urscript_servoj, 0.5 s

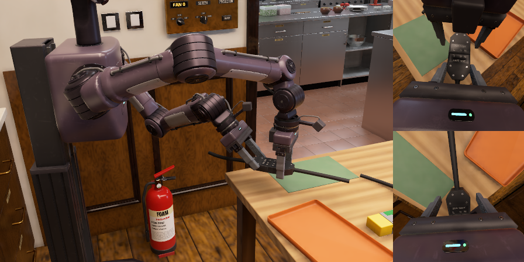R joints 115 27 -129 74 -69 29 -14, 590 -234 89, 0 0 -100, -53 -85 0, 85. L joints 32 -8 -49 94 -20 -78 44, 523 -192 94, 59 -36 -72, -53 -85 0, 54. Torso joints 690. Camera 250 -1177 625, 9 92 -39, 99 -11 -4
servoj([2.0069, 0.4706, -2.2591, 1.2921, -1.2125, 0.4991, -0.2392]) # right
rq_move(58) # right
servoj([0.5659, -0.1356, -0.8616, 1.6351, -0.3529, -1.3679, 0.7666]) # left
rq_move(129) # left
set_torso([0.690])

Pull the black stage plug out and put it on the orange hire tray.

servoj([2.0050, 0.4688, -2.2593, 1.2866, -1.2130, 0.5038, -0.2426]) # right
rq_move(187) # right
servoj([0.5671, -0.1325, -0.8646, 1.6383, -0.3508, -1.3657, 0.7683]) # left
rq_move(152) # left
